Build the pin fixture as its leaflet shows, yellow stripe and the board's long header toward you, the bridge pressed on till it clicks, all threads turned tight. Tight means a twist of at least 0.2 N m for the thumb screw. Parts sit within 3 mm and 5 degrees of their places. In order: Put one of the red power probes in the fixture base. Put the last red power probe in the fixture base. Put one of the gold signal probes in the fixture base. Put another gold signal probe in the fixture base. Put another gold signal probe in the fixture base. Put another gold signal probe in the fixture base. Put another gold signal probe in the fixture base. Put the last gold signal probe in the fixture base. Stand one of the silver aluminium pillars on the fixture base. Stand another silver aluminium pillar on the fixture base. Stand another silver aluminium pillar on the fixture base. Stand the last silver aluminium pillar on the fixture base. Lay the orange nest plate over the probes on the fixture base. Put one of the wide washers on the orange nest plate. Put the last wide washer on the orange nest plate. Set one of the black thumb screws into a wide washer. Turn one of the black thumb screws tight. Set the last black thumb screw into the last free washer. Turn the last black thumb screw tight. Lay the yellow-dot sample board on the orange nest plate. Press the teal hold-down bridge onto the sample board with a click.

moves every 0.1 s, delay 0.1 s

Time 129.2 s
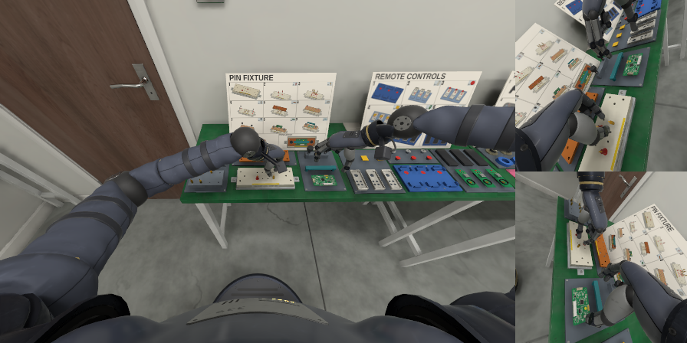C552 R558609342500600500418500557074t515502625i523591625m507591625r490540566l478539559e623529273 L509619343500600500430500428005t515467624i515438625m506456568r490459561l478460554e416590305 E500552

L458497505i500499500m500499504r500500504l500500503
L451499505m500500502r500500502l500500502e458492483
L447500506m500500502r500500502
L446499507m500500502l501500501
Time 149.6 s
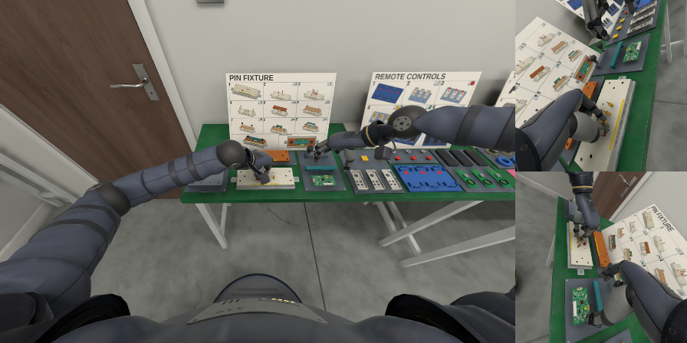C552 R558609342500600500418500557074t515502625i523591625m507591625r490540566l478539559e624529273 L502627343502600504430504429000t516463624i516445626m506455562r489457556l478458551e408593299 E500552

Lt500501500i500499500
Lt500502500i500498500
Lt500503500i500497500
Lt500505500i499496499
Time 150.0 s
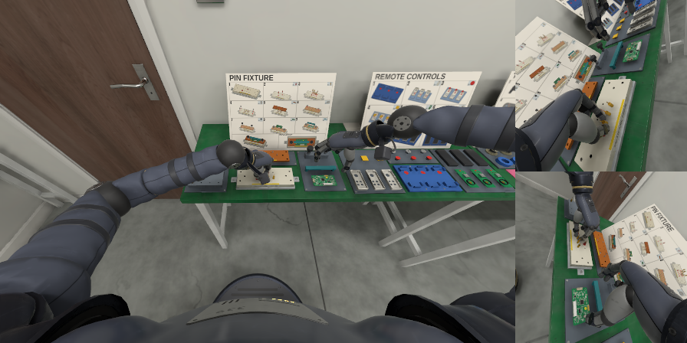C552 R558609342500600500418500557074t515502625i523591625m507591625r490540566l478539559e624529273 L502627343501600504430504429001t515465624i516443626m506455562r489457556l478458551e408593299 E500552

Li499495500m500501505r500502504l501501504
Lt500505501i500497500m500501504r500501503l500501503
Li500499500m500501508r500502506l501502506
L500496500m500500505l500501503
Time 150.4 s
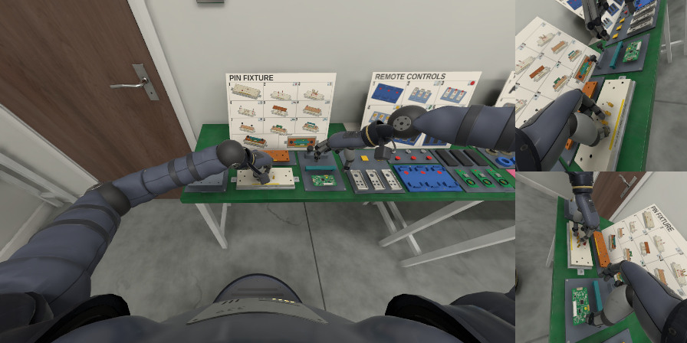C552 R558609342500600500418500557074t515502625i523591625m507591625r490540566l478539559e624529273 L502627343501600504430504429007t515469624i516438626m506456567r490459560l478460554e408593300 E500552

L499490500m500500503l500500503
L498482501t500499500m500500502r500500502l500500502
L494477501t500498499m500501503r500500502
L483481502m500500502
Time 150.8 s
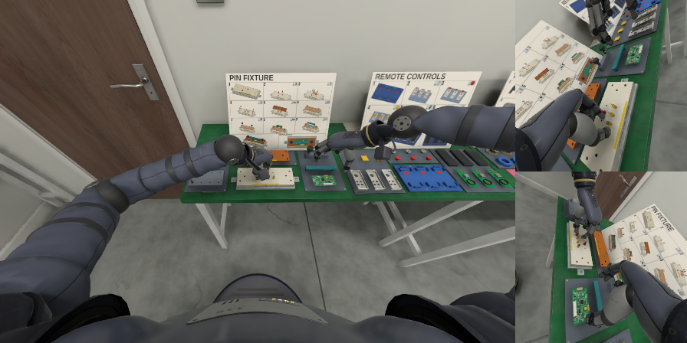C552 R558609342500600500418500557074t515502625i523591625m507591625r490540566l478539559e624529273 L501621343501600504430504429007t515469625i516439625m506457572r490460563l478460558e407590301 E500552

L472489503499500500500i500499500m500500502r500500502l501500501
L460496505l501500501
L452499506499500500500r500500502
L448500507e461487477
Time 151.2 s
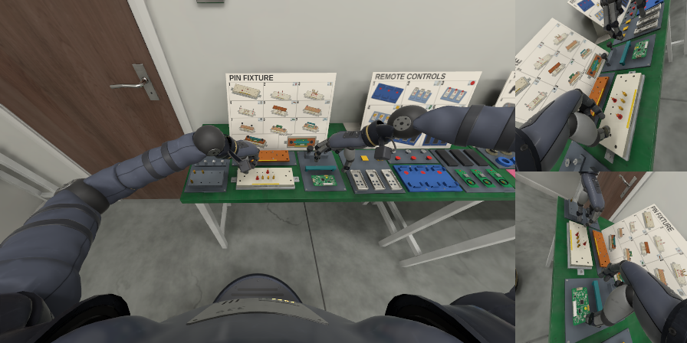C552 R558609342500600500418500557074t515502625i523591625m507591625r490540566l478539559e624529273 L485618345501600503430503429006t515468624i516438625m506457574r490460565l479461559e395587295 E500552

L447500506499500500500e463485475
L447499506499500501500e466485474
L448500506
L451500506499500500500
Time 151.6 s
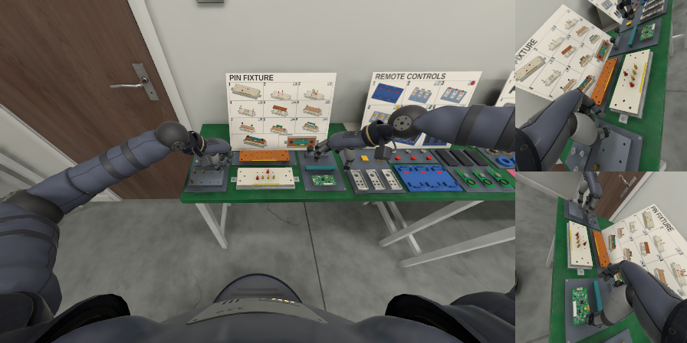C552 R558609342500600500418500557074t515502625i523591625m507591625r490540566l478539559e624529273 L462618348501600502430502429006t515468624i516438625m506457574r490460566l479460559e380580284 E500552

L456500506
L466503505499500501500
L476506503
L486507502499500501500
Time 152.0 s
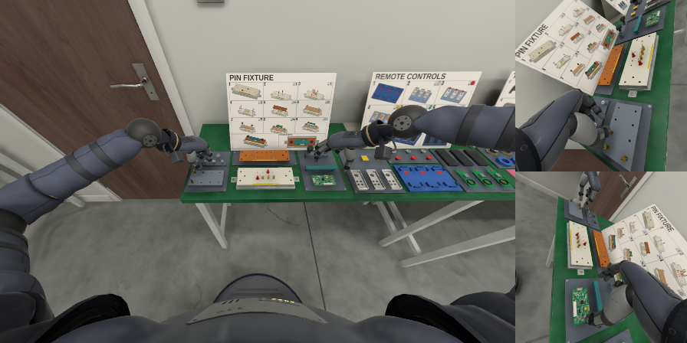C552 R558609342500600500418500557074t515502625i523591625m507591625r490540566l478539559e624529273 L447619350500600501430501429006t515468624i516438625m506457574r490460566l479460559e374577276 E500552

L494507501
L498505500
L500503500
hold
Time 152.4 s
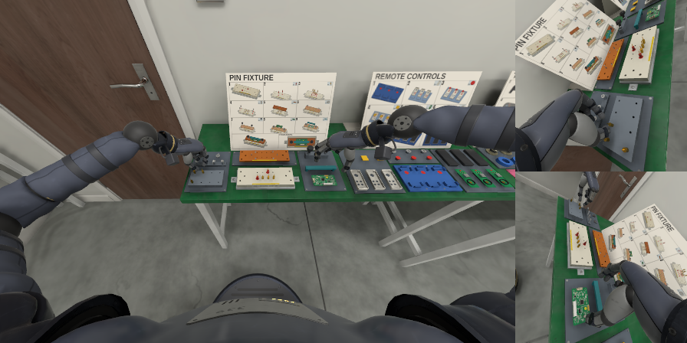C552 R558609342500600500418500557074t515502625i523591625m507591625r490540566l478539559e624529273 L445621350500600501430500429006t515468624i516438625m506457574r490460566l479460559e373577276 E500552

hold
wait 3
L500504500
L500508501
L500511501
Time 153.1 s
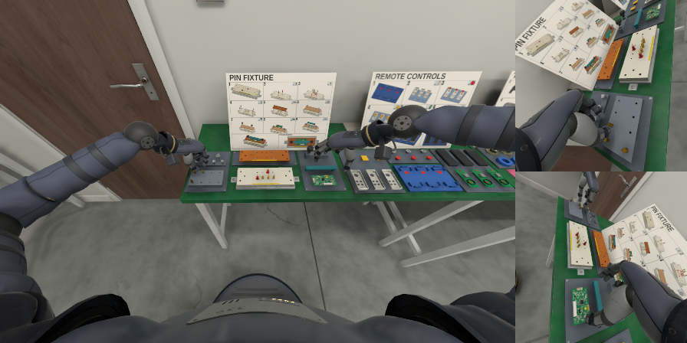C552 R558609342500600500418500557074t515502625i523591625m507591625r490540566l478539559e624529273 L445622350500600501430500429006t515468624i516438625m506457574r490460566l479460559e374578276 E500552

L500513501
L500512500
L500509500
L500505500
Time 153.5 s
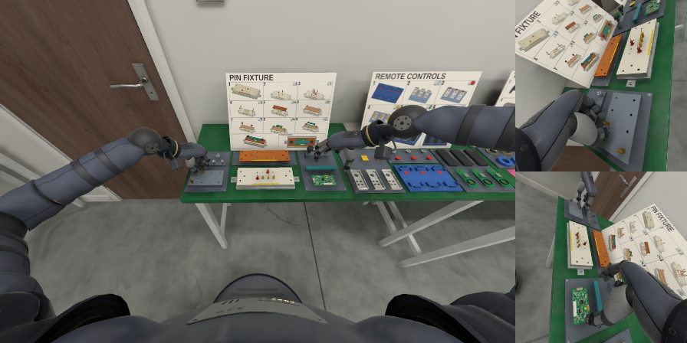C552 R558609342500600500418500557074t515502625i523591625m507591625r490540566l478539559e624529273 L445627350500600501430500429006t515468624i516438625m506457574r490460566l479460559e374580275 E500552

hold
hold
Lt500497500i500504500
hold
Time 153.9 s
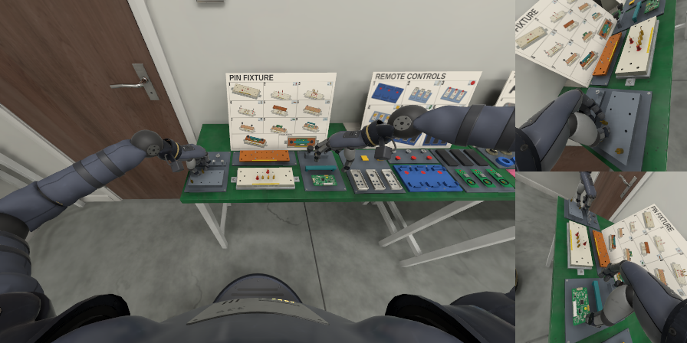C552 R558609342500600500418500557074t515502625i523591625m507591625r490540566l478539559e624529273 L445628351500600501430500429005t515468624i516439625m506457574r490460566l479460559e374580275 E500552

Lt499497500i500505500
Lt499497500i500505500
Lt500497500i501505500
Lt500497500i501505500
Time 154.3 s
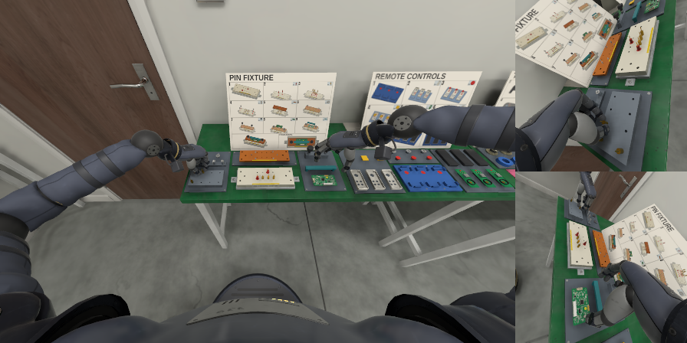C552 R558609342500600500418500557074t515502625i523591625m507591625r490540566l478539559e624529273 L445628351500600501430500429000t515465624i516444626m506457574r490460566l479460559e374580275 E500552

Lt501498500i501503499
Lt501494498i501507497m500500498r500500498l500500499
Lt501491497i501510496m500500497r500500497l500500497
Lm500500497l501500497
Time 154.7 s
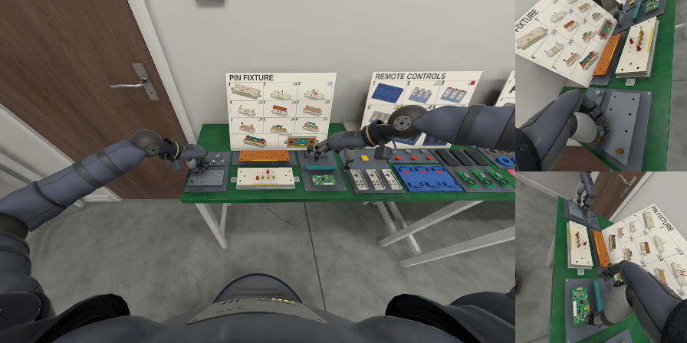C552 R558609342500600500418500557074t515502625i523591625m507591625r490540566l478539559e624529273 L445628351500600501430500429000t515464624i516445625m506457572r490460564l478460558e374580275 E500552

Lt501490497i502510497m500500497r500500497
Lm500500497r500500497l501499498
Lm500500497l500500498
L500499500i501510496m500500497r500500497l500500498
